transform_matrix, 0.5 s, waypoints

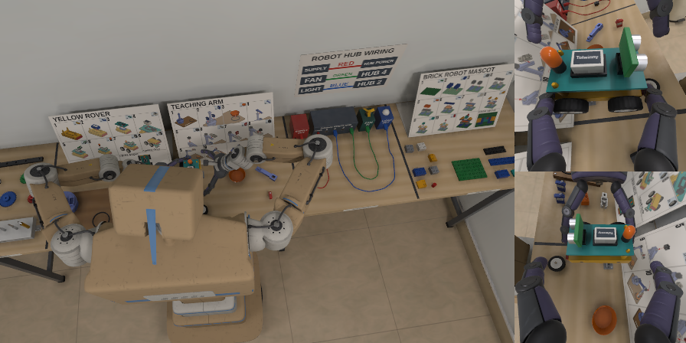R 357 -44 165, 15 67 -73, 98 -2 19, 126, tips 0 -86 139, 0 84 140. L 362 24 122, 13 -77 -62, -98 0 -20, 126, tips 0 72 146, 0 -71 147. Base. Camera -248 -202 1437, 42 -4 -91, -7 -100 1
right matrix: -0.116 0.981 0.153 0.357 0.746 -0.016 0.666 -0.044 0.656 0.191 -0.730 0.165; gripper: 0.126; thumb: 0.000 -0.086 0.139; index: 0.000 0.084 0.140
left matrix: -0.155 -0.979 0.130 0.362 -0.634 -0.002 -0.773 0.024 0.757 -0.202 -0.621 0.122; gripper: 0.126; thumb: 0.000 0.072 0.146; index: 0.000 -0.071 0.147
base: 0.000 0.000 0.000

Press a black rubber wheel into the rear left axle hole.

right matrix: -0.116 0.982 0.148 0.360 0.747 -0.012 0.664 -0.139 0.654 0.187 -0.733 0.256; index: 0.000 0.086 0.139
left matrix: -0.400 -0.909 0.117 0.352 -0.621 0.174 -0.764 0.021 0.674 -0.378 -0.634 0.122; gripper: 0.111; thumb: 0.000 0.024 0.149; index: 0.000 0.000 0.142
